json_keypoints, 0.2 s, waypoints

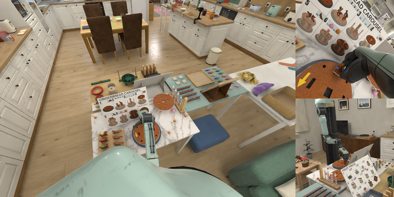R 332 473 91, 9 -7 -99, 30 95 -4, 7, tips 19 43 149, 31 68 150, 8 68 150, -14 48 79. Base. Head 54 50. Camera 76 68 976, 38 52 -77, 81 -59 0
{"arm": {"points": [321.5, 481.0, 210.6, 327.9, 460.5, 91.8, 335.9, 485.8, 90.8], "thumb": [19.4, 42.5, 149.0], "index": [31.1, 68.3, 150.2], "middle": [8.1, 68.0, 150.2], "ring": [-13.7, 48.3, 79.3]}, "base": [0.0, 0.0, 0.000], "head": [0.938, 0.873]}

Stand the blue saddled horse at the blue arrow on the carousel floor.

{"arm": {"points": [322.6, 480.2, 210.3, 329.5, 463.6, 91.2, 335.5, 482.7, 90.6], "thumb": [22.4, 68.5, 139.0], "index": [28.1, 56.3, 145.2], "middle": [7.1, 56.0, 144.2], "ring": [-13.7, 48.0, 75.6]}, "base": [-0.1, 0.0, 0.001]}
